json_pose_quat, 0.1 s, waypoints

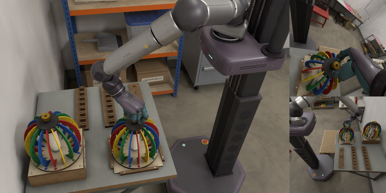R 482 197 210, 1 1 -100, -87 50 0, 35, tips 15 22 124, 24 72 126, 7 72 125, -10 40 66, -21 39 60. Base. Camera 593 923 991, -15 -72 -67, -98 19 1
{"arm": {"position": [0.482, 0.197, 0.210], "rotation": [0.005, -0.502, 0.865, 0.000], "gripper": 0.035, "thumb": [0.015, 0.022, 0.124], "index": [0.024, 0.072, 0.126], "middle": [0.007, 0.072, 0.125], "ring": [-0.010, 0.040, 0.066], "little": [-0.021, 0.039, 0.060]}, "base": [0.000, 0.000, 0.000]}

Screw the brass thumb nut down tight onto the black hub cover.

{"arm": {"position": [0.483, 0.197, 0.210], "rotation": [0.002, -0.642, 0.767, -0.002], "gripper": 0.036, "middle": [0.007, 0.071, 0.125]}}
